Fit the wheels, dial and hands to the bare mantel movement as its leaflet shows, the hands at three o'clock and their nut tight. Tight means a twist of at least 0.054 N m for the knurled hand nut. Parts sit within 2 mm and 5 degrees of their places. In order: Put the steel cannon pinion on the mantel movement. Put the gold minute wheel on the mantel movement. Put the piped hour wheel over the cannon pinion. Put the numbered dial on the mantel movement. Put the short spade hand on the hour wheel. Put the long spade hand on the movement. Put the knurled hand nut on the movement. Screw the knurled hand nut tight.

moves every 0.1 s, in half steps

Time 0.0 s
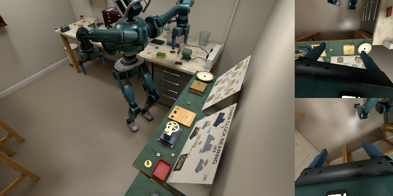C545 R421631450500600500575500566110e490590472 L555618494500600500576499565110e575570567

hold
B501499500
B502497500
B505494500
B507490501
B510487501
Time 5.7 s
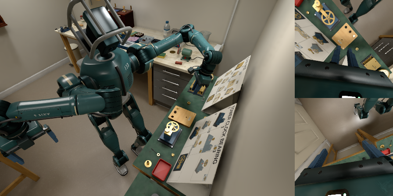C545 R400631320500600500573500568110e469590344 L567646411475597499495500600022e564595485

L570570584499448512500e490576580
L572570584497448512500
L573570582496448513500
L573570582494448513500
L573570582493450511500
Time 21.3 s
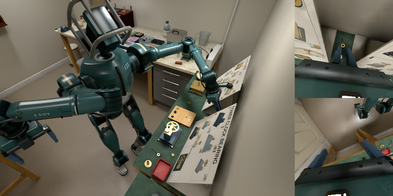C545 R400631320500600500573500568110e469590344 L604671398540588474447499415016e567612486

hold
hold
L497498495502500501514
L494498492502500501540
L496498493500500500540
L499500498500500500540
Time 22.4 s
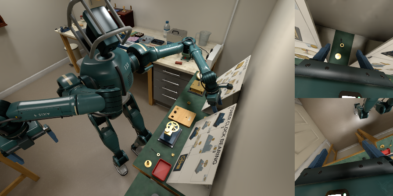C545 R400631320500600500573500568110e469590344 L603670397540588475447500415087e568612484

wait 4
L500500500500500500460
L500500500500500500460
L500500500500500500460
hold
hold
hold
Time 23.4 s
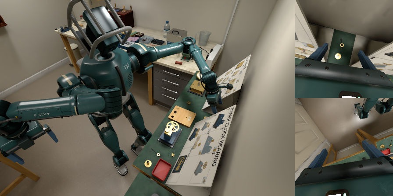C545 R400631320500600500573500568110e469590344 L603670397540588475447500415090e568612484

L500500500500500500460
L500500500500500500460
L500500500500500500460
L500500500500500500460
L500500500500500500467
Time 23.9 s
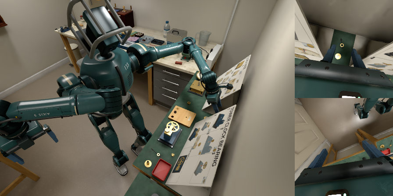C545 R400631320500600500573500568110e469590344 L603670397540588475447500415045e568612484

hold
hold
hold
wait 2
L499502502
L496502505
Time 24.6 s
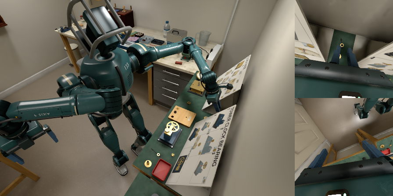C545 R400631320500600500573500568110e469590344 L603671397540588475447500415021e568612485

L487508511
L476518518
L463526527e491502526
L455532535
L453532535
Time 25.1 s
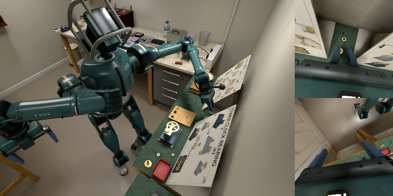C545 R400631320500600500573500568110e469590344 L596676403540588475447500415021e566613491

L460530533500500500500
L471522523
L484512514
L492504506
L498502501
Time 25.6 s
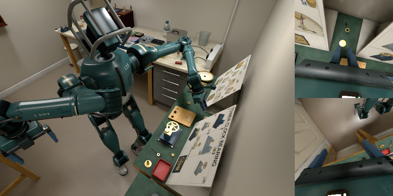C545 R400631320500600500573500568110e469590344 L589681408541588474447500415021e564616496

hold
hold
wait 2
L500502500
L500504500
L502512501
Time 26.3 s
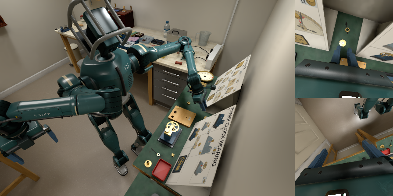C545 R400631320500600500573500568110e469590344 L589681408540588475447500415021e564616496

L506522500
L511532497
L514538494
L517542490
L520542489
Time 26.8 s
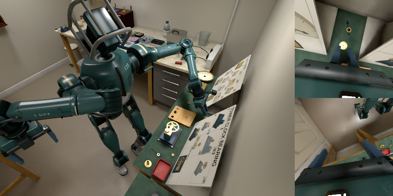C545 R400631320500600500573500568110e469590344 L593691407540588475447500415021e565618493

L520540489
L517538490
L513530491
L510522494e505500483
L507512496
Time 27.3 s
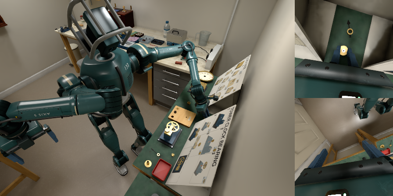C545 R400631320500600500573500568110e469590344 L596699404540588475447500415021e567620487

L502506499
L500504500
L500500500
hold
L500498500501500498479
hold
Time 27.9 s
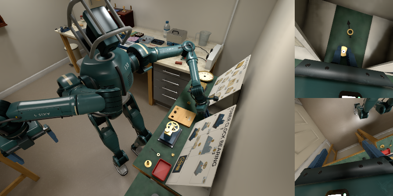C545 R400631320500600500573500568110e469590344 L597700404541588475447500415013e568620486

L500500500500500500500
hold
hold
hold
L498496501
L495486503
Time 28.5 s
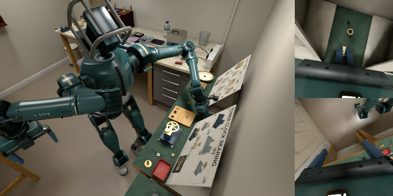C545 R400631320500600500573500568110e469590344 L596699404541588475447500415009e567619487

L488470507
L480454511
L473440515
L470432519
L470438519
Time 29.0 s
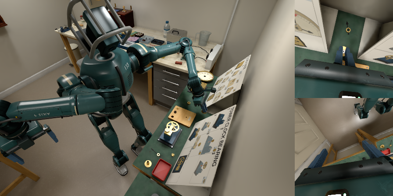C545 R400631320500600500573500568110e469590344 L590684408541587474447500415009e564617494

L475448516
L486460513500502500500
L496468515499508502500
L504466530499520502500
L509464550500532500500
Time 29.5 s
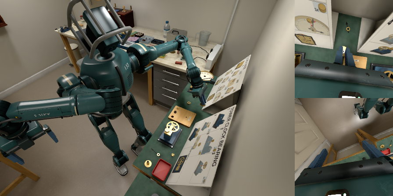C545 R400631320500600500573500568110e469590344 L588674415537588470438500422009e560617504

L513474572500546500500
L517486588500556500500
L519496597500560500500e420538578
L518500598500562500500
L518500600500566500500
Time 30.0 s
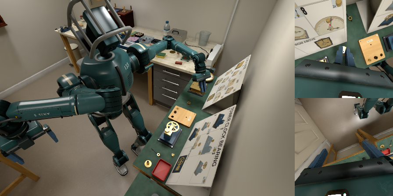C545 R400631320500600500573500568110e469590344 L593671439517588455407499463009e541625525

L517502604502566499500
L516502606501568498500e478518513
L515502610500568500500
L517502611500568500500
L516500606502566501500
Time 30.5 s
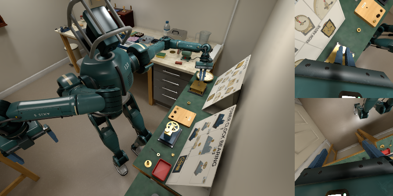C545 R400631320500600500573500568110e469590344 L598671469488587452403500524009e535628528

L514502591502558499500
L511508574502546499500
L507522550502532501500
L505538526502518501500
L504546509
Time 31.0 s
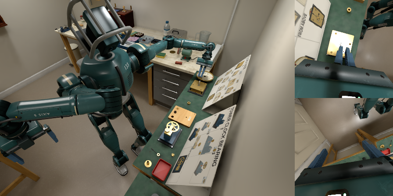C545 R400631320500600500573500568110e469590344 L600676483474587458415500553009e541625525

L501546502e503506497
L500536500502500499500
L500522500
L500510500
hold
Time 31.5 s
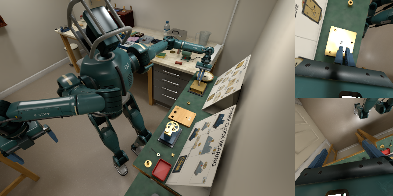C545 R400631320500600500573500568110e469590344 L600683483475588459415500553009e541626524

hold
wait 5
L499502496
L498504493
L498504493
L499504496
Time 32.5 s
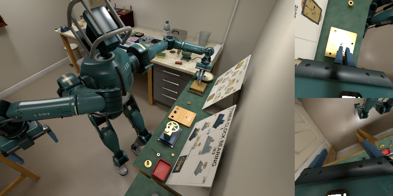C545 R400631320500600500573500568110e469590344 L600684482474588459415500553009e541626524

L501508498
L500510500
L500508500
L500508500
L500510500
